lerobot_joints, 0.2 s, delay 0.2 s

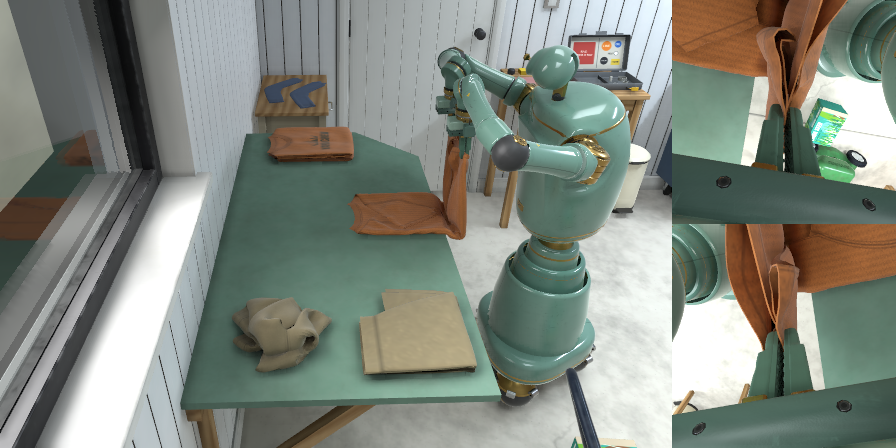R joints 124 28 -84 110 160 -123 36, 407 -85 267, -6 0 -100, 100 2 -6, 3. L joints 121 29 -80 110 161 -127 41, 406 91 269, -6 -1 -100, -100 -1 6, 4. Torso joints 235. Base. Camera 850 1640 1039, -2 -83 -55, -100 3 0
{"right_j1.pos": 123.8, "right_j2.pos": 28.4, "right_j3.pos": -83.6, "right_j4.pos": 109.8, "right_j5.pos": 159.7, "right_j6.pos": -122.9, "right_j7.pos": 36.4, "right_grip.pos": 3, "left_j1.pos": 120.9, "left_j2.pos": 29.1, "left_j3.pos": -79.8, "left_j4.pos": 110.5, "left_j5.pos": 160.9, "left_j6.pos": -126.9, "left_j7.pos": 41.4, "left_grip.pos": 3, "t1.pos": 235.0, "forward.pos": 0.0, "left.pos": 0.0, "turn_left.pos": 0.0}

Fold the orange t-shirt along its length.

{"right_j1.pos": 123.8, "right_j2.pos": 28.4, "right_j3.pos": -83.7, "right_j4.pos": 109.8, "right_j5.pos": 159.8, "right_j6.pos": -122.9, "right_j7.pos": 36.3, "right_grip.pos": 0, "left_j1.pos": 120.9, "left_j2.pos": 29.1, "left_j3.pos": -79.8, "left_j4.pos": 110.4, "left_j5.pos": 161.1, "left_j6.pos": -127.0, "left_j7.pos": 41.4, "left_grip.pos": 0, "t1.pos": 234.9, "forward.pos": 42.8, "left.pos": 0.0, "turn_left.pos": -0.1}
